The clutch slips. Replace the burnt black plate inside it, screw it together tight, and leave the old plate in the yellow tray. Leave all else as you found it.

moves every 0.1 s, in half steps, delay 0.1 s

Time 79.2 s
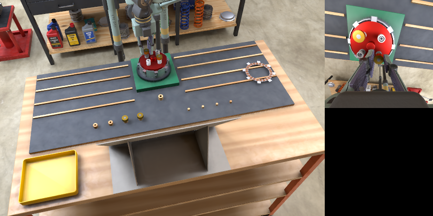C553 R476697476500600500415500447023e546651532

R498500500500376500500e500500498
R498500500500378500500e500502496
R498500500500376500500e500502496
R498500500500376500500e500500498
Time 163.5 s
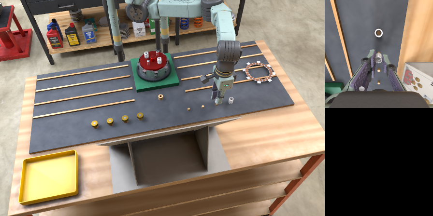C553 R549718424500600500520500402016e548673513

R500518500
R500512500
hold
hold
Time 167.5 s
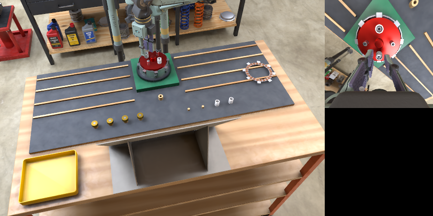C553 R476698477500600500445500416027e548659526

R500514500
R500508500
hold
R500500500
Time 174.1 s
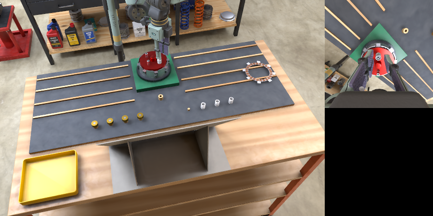C553 R491691467501600499445500416027e547652534

hold
hold
R500512500
R500524500
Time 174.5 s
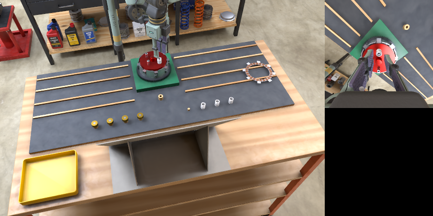C553 R490692467500600500445500416027e547653534

R500528500
R500524500
R500520500
R500518500
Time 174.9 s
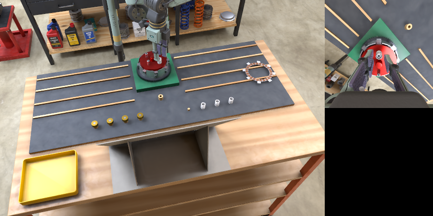C553 R490697467500600500445500416027e548655534

R500516500
R500514500
hold
R500504500
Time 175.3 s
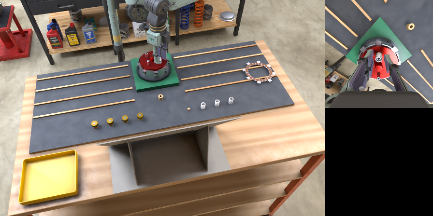C553 R490700467500600500445500416027e549656534

hold
R500500500500500500485
hold
hold
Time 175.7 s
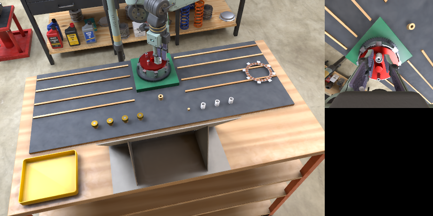C553 R490700467500600500445500416023e549656534

hold
hold
hold
R500500500500500500494
hold
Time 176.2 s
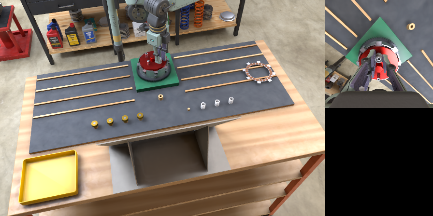C553 R490700467500600500445500416016e549656534

hold
hold
hold
R500484500
R500464498
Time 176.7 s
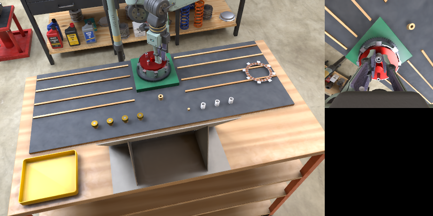C553 R490700467500600500445500416016e549656534

R502448496
R506444490
R521462466e488484486
R535488443e491494474
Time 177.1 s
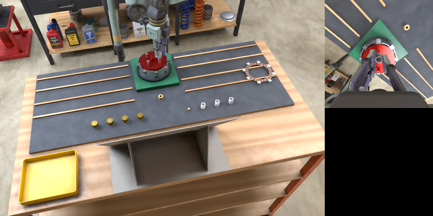C553 R491691466500600500445500416016e547653533

R548510421e495508462
R552524411
R556536407
R556544407
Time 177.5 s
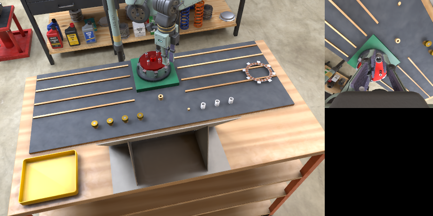C553 R501692449499600501445501416016e545655522

R556548407
R554548409
R550544417
R544542425
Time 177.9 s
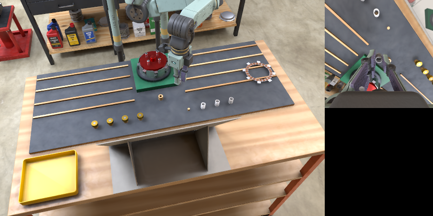C553 R512701430499600501445501416016e544661511

R535538441
R525536456
R515538474
R508544486
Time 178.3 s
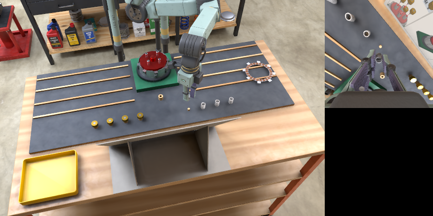C553 R519709419500600501445500416016e542666504

R502542494
R502536498
R500526500
R500522502
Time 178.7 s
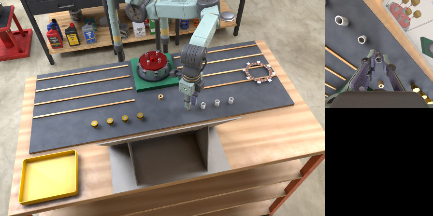C553 R520717418500600500445500416016e543670504

R500518502
R500516500
R500512500
hold
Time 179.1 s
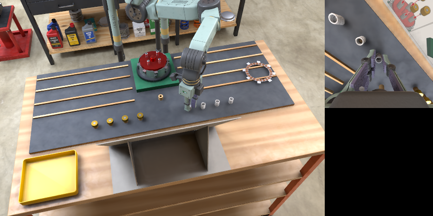C553 R520721418500600500445500416016e544671505

R500500500
hold
R500500500500500500511
hold
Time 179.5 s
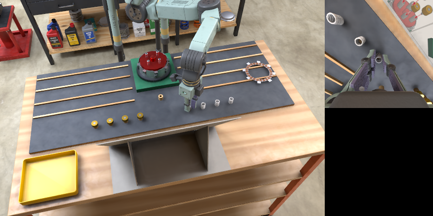C553 R520721418500600500445500416018e544671505

hold
hold
R500496500
R500480500
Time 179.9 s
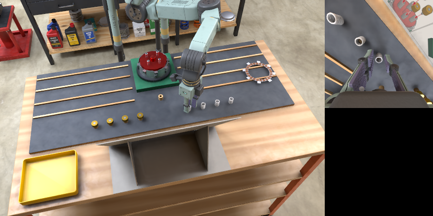C553 R520721418500600500445500416027e544671505

R498462502
R490450512
R481446528
R465446551
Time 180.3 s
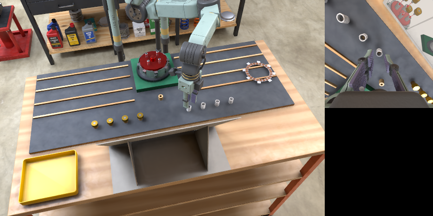C553 R518713420500600500445500416027e543668505

R453450571
R442448585
R438446593
R434450597e507462556
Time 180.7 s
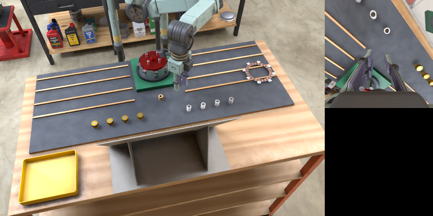C553 R508702435500600499445500416027e545662514

R434458597
R434468599
R432476601
R436486593
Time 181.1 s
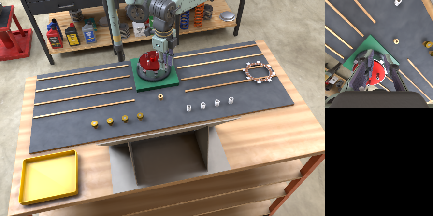C553 R494694455501600499445500416027e546655525

R444492581
R459498561e499488526
R471498541
R486500520
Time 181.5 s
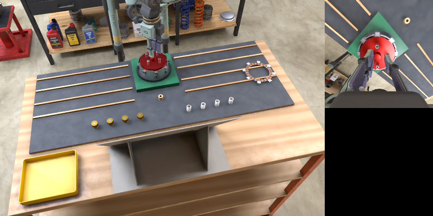C553 R483693471501600499445500416027e546651533

hold
hold
hold
R500512500
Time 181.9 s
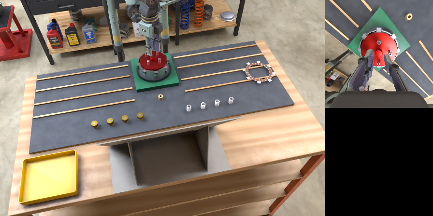C553 R483693472500600500445500416027e546651533

R500526500
R500530500
R500526500
R500520500
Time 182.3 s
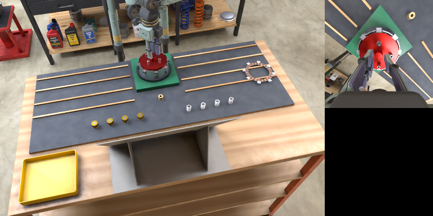C553 R483697472500600500445500416027e547653533

R500518500
R500516500
R500516500
hold
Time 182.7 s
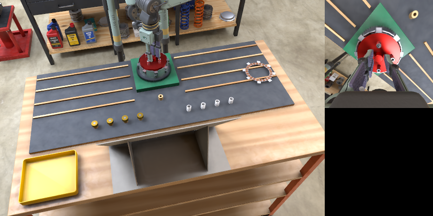C553 R483701472500600500445500416027e548655533

hold
hold
R500500500500500500486
hold
hold
